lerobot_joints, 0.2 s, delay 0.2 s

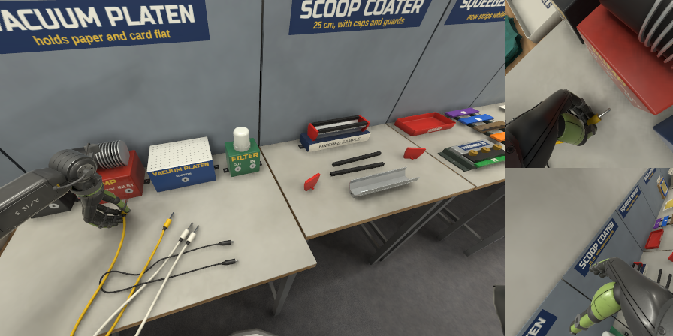R joints 111 52 -55 116 -128 92 -42, 499 -208 1430, 81 56 -19, 57 -82 -3, 96, tips 15 -12 123, 21 106 124, 4 106 125, -13 107 122, -28 104 102. L joints 63 56 -68 87 -112 89 -53, 511 343 869, 11 -50 -86, 9 -86 51, 8, tips 15 -37 124, 21 -62 125, 3 -60 125, -13 -56 123, -28 -57 109. Torso joints 430. Base. Camera 104 -10 1403, 71 -9 -69, -13 -99 0
{"right_j1.pos": 110.8, "right_j2.pos": 51.6, "right_j3.pos": -55.1, "right_j4.pos": 115.7, "right_j5.pos": -128.3, "right_j6.pos": 91.8, "right_j7.pos": -42.1, "right_grip.pos": 100, "right_thumb_x.pos": 14.9, "right_thumb_y.pos": -12.0, "right_thumb_z.pos": 123.1, "right_index_x.pos": 21.1, "right_index_y.pos": 105.6, "right_index_z.pos": 124.2, "right_middle_x.pos": 3.9, "right_middle_y.pos": 106.3, "right_middle_z.pos": 125.3, "right_ring_x.pos": -12.5, "right_ring_y.pos": 106.7, "right_ring_z.pos": 121.6, "right_little_x.pos": -28.2, "right_little_y.pos": 104.4, "right_little_z.pos": 102.2, "left_j1.pos": 62.9, "left_j2.pos": 55.6, "left_j3.pos": -68.5, "left_j4.pos": 87.0, "left_j5.pos": -111.9, "left_j6.pos": 89.4, "left_j7.pos": -53.1, "left_grip.pos": 9, "left_thumb_x.pos": 15.3, "left_thumb_y.pos": -37.4, "left_thumb_z.pos": 123.7, "left_index_x.pos": 20.9, "left_index_y.pos": -62.2, "left_index_z.pos": 125.4, "left_middle_x.pos": 3.4, "left_middle_y.pos": -59.6, "left_middle_z.pos": 125.3, "left_ring_x.pos": -12.8, "left_ring_y.pos": -56.2, "left_ring_z.pos": 122.5, "left_little_x.pos": -27.9, "left_little_y.pos": -56.6, "left_little_z.pos": 109.0, "t1.pos": 429.8, "forward.pos": 0.0, "left.pos": 0.0, "turn_left.pos": 0.0}

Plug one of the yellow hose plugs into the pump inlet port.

{"right_j1.pos": 110.9, "right_j2.pos": 51.7, "right_j3.pos": -55.1, "right_j4.pos": 115.8, "right_j5.pos": -128.2, "right_j6.pos": 91.9, "right_j7.pos": -42.0, "right_grip.pos": 100, "right_thumb_x.pos": 14.9, "right_thumb_y.pos": -12.0, "right_thumb_z.pos": 123.1, "right_index_x.pos": 21.1, "right_index_y.pos": 105.6, "right_index_z.pos": 124.2, "right_middle_x.pos": 3.9, "right_middle_y.pos": 106.3, "right_middle_z.pos": 125.3, "right_ring_x.pos": -12.6, "right_ring_y.pos": 106.7, "right_ring_z.pos": 121.6, "right_little_x.pos": -28.2, "right_little_y.pos": 104.3, "right_little_z.pos": 102.2, "left_j1.pos": 65.6, "left_j2.pos": 49.5, "left_j3.pos": -68.8, "left_j4.pos": 74.8, "left_j5.pos": -113.1, "left_j6.pos": 88.3, "left_j7.pos": -59.3, "left_grip.pos": 0, "left_thumb_x.pos": 18.2, "left_thumb_y.pos": -64.9, "left_thumb_z.pos": 110.6, "left_index_x.pos": 20.1, "left_index_y.pos": -45.6, "left_index_z.pos": 119.3, "left_middle_x.pos": 4.1, "left_middle_y.pos": -51.6, "left_middle_z.pos": 121.9, "left_ring_x.pos": -12.5, "left_ring_y.pos": -55.1, "left_ring_z.pos": 121.8, "left_little_x.pos": -27.8, "left_little_y.pos": -56.5, "left_little_z.pos": 109.0, "t1.pos": 429.8, "forward.pos": 0.1, "left.pos": -0.1, "turn_left.pos": 0.0}
